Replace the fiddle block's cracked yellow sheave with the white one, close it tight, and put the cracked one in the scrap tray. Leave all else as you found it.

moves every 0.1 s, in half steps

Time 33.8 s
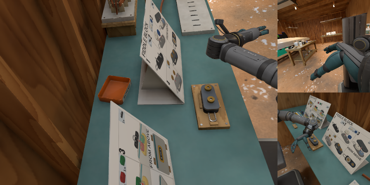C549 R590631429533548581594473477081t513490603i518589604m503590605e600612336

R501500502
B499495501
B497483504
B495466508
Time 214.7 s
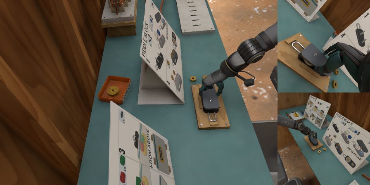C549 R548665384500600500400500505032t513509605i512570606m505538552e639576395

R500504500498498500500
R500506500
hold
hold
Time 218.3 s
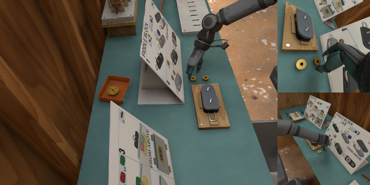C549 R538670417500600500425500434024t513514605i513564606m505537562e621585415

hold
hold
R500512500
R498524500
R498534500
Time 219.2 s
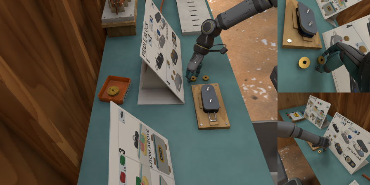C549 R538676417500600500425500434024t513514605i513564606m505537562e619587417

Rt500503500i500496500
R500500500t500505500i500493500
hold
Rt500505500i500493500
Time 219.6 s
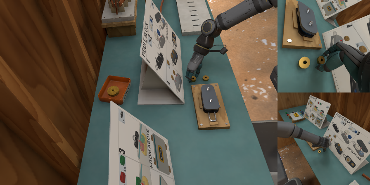C549 R538676417500600500425500434018t513517605i513559606m505537562e619587417

Rt500504500i500493500
Rt500504500i500493500
Rt500501500i500496499
Rt500506499i501493498m500500499
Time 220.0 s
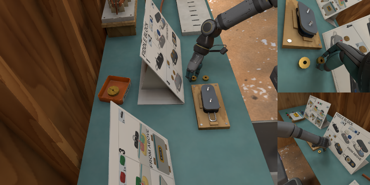C549 R538676417500600500425500434014t513519605i512555606m505537562e619587417

Rt501511497i502489496m500500497
Rt501514497i502487496
Rm500500497
Rt501514497i502487496m500500497
hold
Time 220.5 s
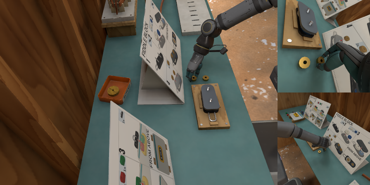C549 R538676417500600500425500434013t513520605i513553606m505537558e619587417

Rm500500497
hold
hold
R500472502m500500498
R500440500500492500500
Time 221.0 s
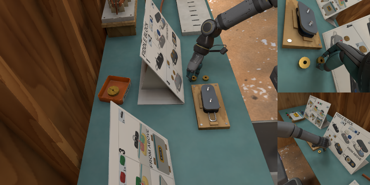C549 R538676417500600500425500434013t513520605i513554606m505537556e619587417

R501402489500454500500
R507386469500410500500m500501498
R519408427500374500500
R530444385500358498500
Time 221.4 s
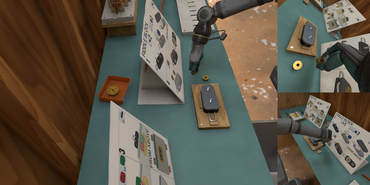C549 R539662414500600500445500417013t513520605i513554606m505538554e619586416

R539476352500350498500
R541492339500348498500
R538500350500346498500
R535504369500348498500
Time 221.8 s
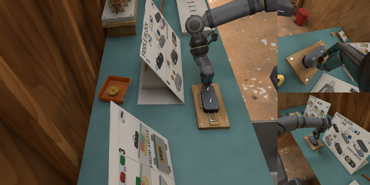C549 R545657389500600501531501405013t513520605i513554606m505538553e610593412

R524514409500348498500
R517520446498358499500
R508520475498396499500
R504512491500440498500
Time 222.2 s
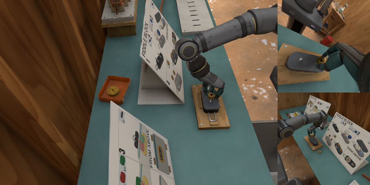C549 R548659378500600500585500447013t513520605i513554606m505538553e600605402

hold
hold
hold
R500500502
hold
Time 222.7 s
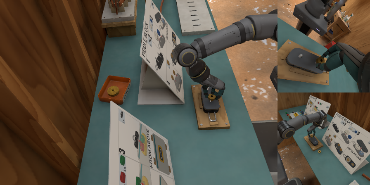C549 R548661377500600500593500463013t513520605i513554606m505538553e599608400

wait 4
R499500502
R497500503
R497506503
R499510502
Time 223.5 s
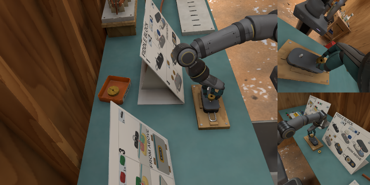C549 R548661377500600500593500463013t513520605i513554606m505538553e598608400

hold
R500506502
hold
hold
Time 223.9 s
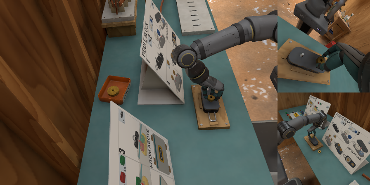C549 R548662377500600500593500463013t513520605i513554606m505538553e598608400

hold
R498502500
R498504500
hold
